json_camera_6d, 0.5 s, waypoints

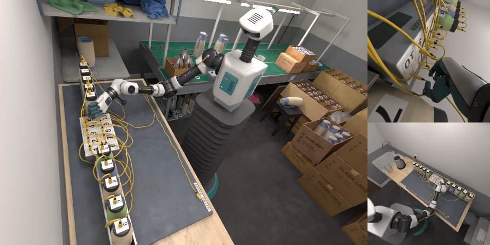R -495 -50 952, -94 35 -7, 31 70 -65, 6, tips 17 32 106, 18 62 108, 6 43 75, -10 40 66, -21 39 60. Base. Camera 870, 21 -70 -68
{"arm": {"position": [-0.495, -0.050, 0.952], "rotation": [0.177, 0.626, 0.759, 0.307, 0.698, -0.647], "gripper": 0.006, "thumb": [0.017, 0.032, 0.106], "index": [0.018, 0.062, 0.108], "middle": [0.006, 0.043, 0.075], "ring": [-0.010, 0.040, 0.066], "little": [-0.021, 0.039, 0.060]}, "base": [0.000, 0.000, 0.000]}

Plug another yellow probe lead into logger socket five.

{"arm": {"position": [-0.520, -0.035, 0.949], "rotation": [0.176, 0.627, 0.759, 0.307, 0.698, -0.647], "gripper": 0.007, "thumb": [0.017, 0.032, 0.106], "index": [0.018, 0.063, 0.108], "middle": [0.006, 0.044, 0.074], "ring": [-0.010, 0.040, 0.066], "little": [-0.021, 0.039, 0.060]}, "base": [0.000, 0.000, 0.000]}
